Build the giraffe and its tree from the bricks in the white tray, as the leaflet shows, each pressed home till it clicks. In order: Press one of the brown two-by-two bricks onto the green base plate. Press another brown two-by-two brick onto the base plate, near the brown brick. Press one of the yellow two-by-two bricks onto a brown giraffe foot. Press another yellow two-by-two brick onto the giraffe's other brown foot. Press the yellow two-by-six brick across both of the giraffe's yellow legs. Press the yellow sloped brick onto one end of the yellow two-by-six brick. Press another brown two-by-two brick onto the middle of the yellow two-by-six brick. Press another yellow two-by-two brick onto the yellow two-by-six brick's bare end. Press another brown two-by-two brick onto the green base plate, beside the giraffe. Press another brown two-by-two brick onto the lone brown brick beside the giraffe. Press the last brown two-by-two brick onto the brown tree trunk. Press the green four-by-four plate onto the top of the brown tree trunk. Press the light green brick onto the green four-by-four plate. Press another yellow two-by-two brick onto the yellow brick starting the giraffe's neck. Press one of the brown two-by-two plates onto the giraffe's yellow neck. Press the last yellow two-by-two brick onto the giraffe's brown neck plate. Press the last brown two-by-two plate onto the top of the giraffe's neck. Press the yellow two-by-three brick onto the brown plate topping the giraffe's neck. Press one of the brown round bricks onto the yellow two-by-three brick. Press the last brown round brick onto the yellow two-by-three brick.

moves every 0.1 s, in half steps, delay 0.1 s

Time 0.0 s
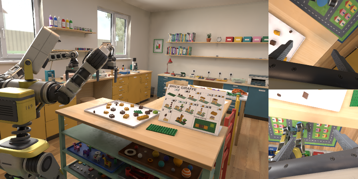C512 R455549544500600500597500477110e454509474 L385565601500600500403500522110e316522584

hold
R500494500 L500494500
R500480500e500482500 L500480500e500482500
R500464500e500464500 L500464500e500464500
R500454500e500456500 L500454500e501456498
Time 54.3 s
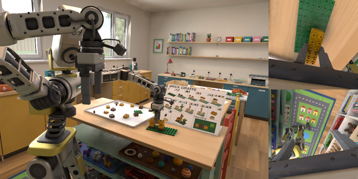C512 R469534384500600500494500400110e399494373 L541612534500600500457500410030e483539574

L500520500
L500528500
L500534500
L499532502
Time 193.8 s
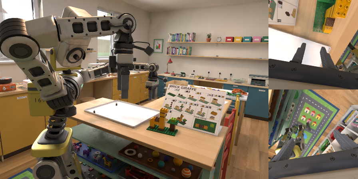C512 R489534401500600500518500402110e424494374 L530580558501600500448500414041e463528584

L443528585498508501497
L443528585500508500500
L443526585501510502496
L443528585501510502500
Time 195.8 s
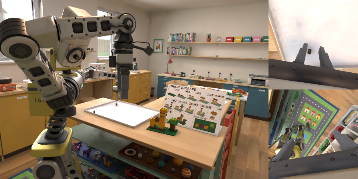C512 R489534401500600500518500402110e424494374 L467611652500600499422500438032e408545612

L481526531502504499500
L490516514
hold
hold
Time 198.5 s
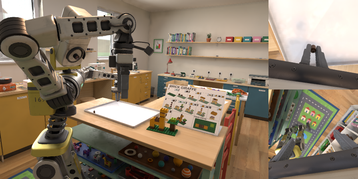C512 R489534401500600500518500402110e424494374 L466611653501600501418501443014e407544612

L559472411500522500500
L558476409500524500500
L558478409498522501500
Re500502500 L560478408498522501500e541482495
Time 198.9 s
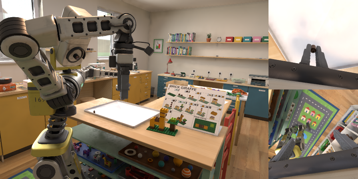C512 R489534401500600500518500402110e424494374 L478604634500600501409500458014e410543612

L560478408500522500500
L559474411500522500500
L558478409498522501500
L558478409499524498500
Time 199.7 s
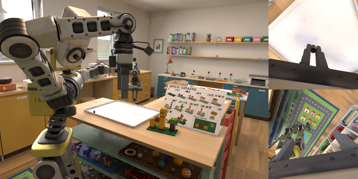C512 R489534401500600500518500402110e424494374 L504593594500600501400500491014e434535606

L558478409500522500500
L558478409500522500500
L558478409500522500500
L559478411499522498500
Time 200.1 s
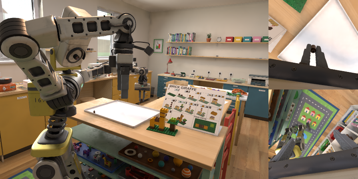C512 R489534401500600500518500402110e424494374 L517588574500600501400499508014e450532597

L559476411499522498500e563482433
L558476409500524500500
L560476408500524500500
L558480409500522500500
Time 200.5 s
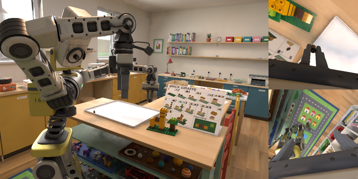C512 R489534401500600500518500402110e424494374 L530583554500600501403500526014e464529582

L555482416499520498500
L550488425500518497500
L537500442500514497500
L525510463500508500500
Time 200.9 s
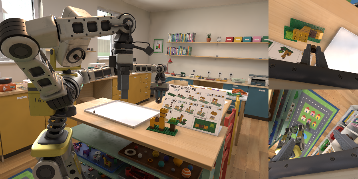C512 R489534401500600500518500402110e424494374 L542579535500600500409500540014e476529561

L513508483
L504502495
hold
hold
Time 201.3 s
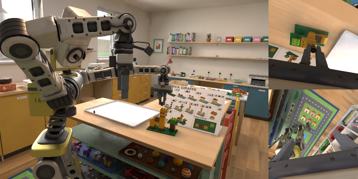C512 R489534401500600500518500402110e424494374 L546580530500600500410500544014e478531553

L500512500
L500522500
L500522500
L501516502
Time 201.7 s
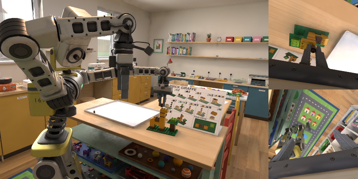C512 R489534401500600500518500402110e424494374 L546583530500600500410499544014e478532554

L501512502
L500510500
L500510500
L500512500
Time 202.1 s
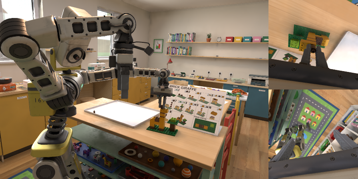C512 R489534401500600500518500402110e424494374 L546586530500600500410500544014e478533554

L500514500
L500512500
L500512500
hold
L500508500
L500504500
L500502500
hold
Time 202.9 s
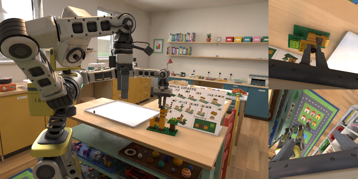C512 R489534401500600500518500402110e424494374 L546587530500600500410500544014e478534555

hold
L500502500500500500514
hold
hold
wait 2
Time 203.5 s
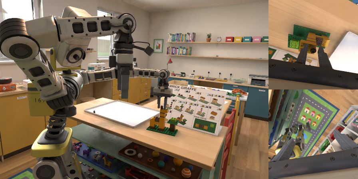C512 R489534401500600500518500402110e424494374 L546587530500600500410500544028e478534555

hold
L500476500
L497448502
L486426508500494500500
L473418517500486500500
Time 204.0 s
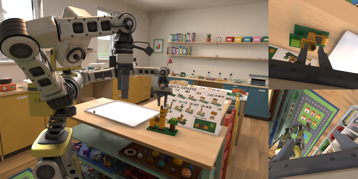C512 R489534401500600500518500402110e424494374 L546581530500600500410500544028e478531554

L449438532500470500500
L425468544500454500500
L414492552500446500500e444480604
L411506551500444503500e436486595
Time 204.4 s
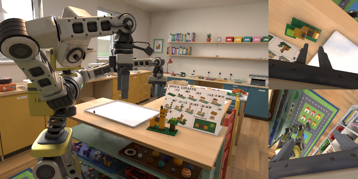C512 R489534401500600500518500402110e424494374 L535568536501600500403500523028e471523568

L411514551500442503500e433494588
L410518552498442501500e429498580
L410518553498442501500e425502574
L410518553500444503500e423512568
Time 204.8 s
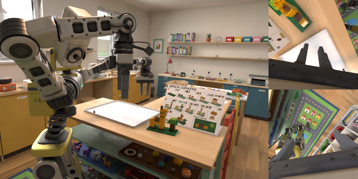C512 R489534401500600500518500402110e424494374 L513571549500600500403500475028e452521592

L411522551501444502500e421516562
L411526551500442500500
L412526553498442501500
L414528552500444503500
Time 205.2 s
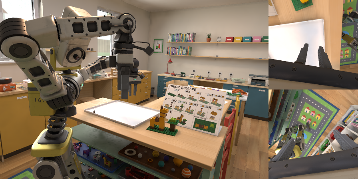C512 R489534401500600500518500402110e424494374 L496575559501600500419501441028e438524602

L416530551500444503500
L416532551501444502503
L413536550501444502500
L415536549500444500500
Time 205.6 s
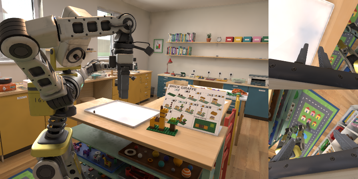C512 R489534401500600500518500402110e424494374 L477581570500600500452500413030e417533611

L417538549500444500500
L419540548501444502500
L418542547500444503500e396566479
L418542547498444501500
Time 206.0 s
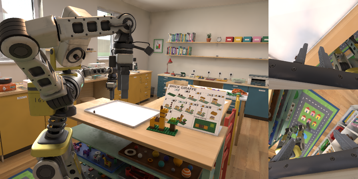C512 R489534401500600500518500402110e424494374 L458590581500600500493500400031e394546611

L419544548500444500500
L419544548501444502500e395526447
L421546547501444502500e402502442
L421546547501444502500e413504437
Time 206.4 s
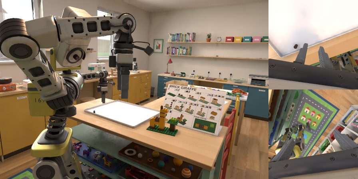C512 R489534401500600500518500402110e424494374 L440600592500600499536499407031e370558601

L428550544501448502500e427512439
L440554536500454500500e447512447
L462548522500470500500e467510464
L481540511501488502500
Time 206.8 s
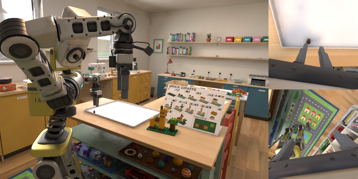C512 R489534401500600500518500402110e424494374 L425611601500600499569499428031e354560588

L493524505
hold
L500500500502500499500
hold
